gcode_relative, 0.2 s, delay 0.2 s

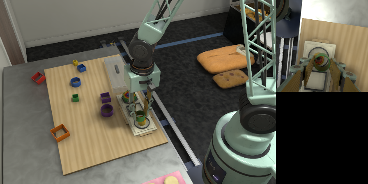R 401 -251 104, 1 0 -100, 100 0 1, 43. Base. Camera 683 443 925, -27 -68 -68, -93 35 1

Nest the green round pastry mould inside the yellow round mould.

G91 G1 X-0.3 Y-0.1 Z0.3 A0.2 B0.0 C0.0 S33.8
